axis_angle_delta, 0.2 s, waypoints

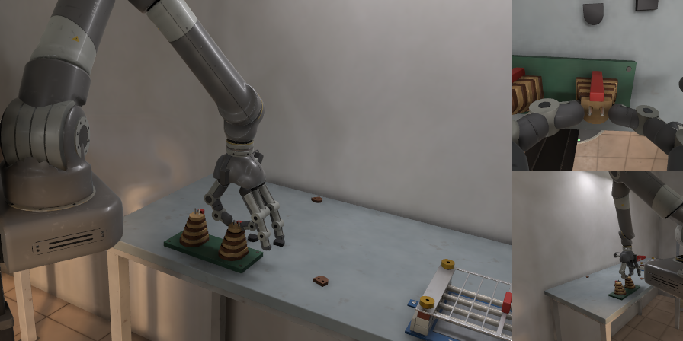R 467 40 80, 0 0 -100, 43 -90 0, 24, tips 0 -26 159, 30 95 176, 0 21 161, -30 95 176. Base. Camera -145 -922 638, 53 77 -35, 83 -55 5

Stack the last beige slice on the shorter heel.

position: 0.0 0.0 -0.4; rotation: 0.60 -0.78 -0.15 0.1; gripper: 0.9; thumb: 0.0 0.6 -0.3; index: 0.0 0.0 0.0; middle: 0.0 -1.0 -0.5; ring: 0.0 0.0 -0.1
base: 0.0 0.0 0.0
